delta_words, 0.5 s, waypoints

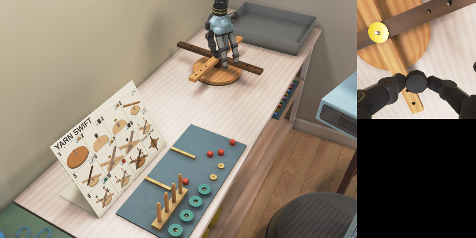R 161 834 1405, 0 100 0, 52 0 -86, 28, tips 0 -27 175, 30 95 176, 0 24 177, -30 98 175. Base. Camera 1006, 0 65 76, 100 1 0

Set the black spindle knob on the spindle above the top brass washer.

R right 16 down 1 away 98 ccw 12 close 15t500519493i500500500m500470488r500500500 B500500500
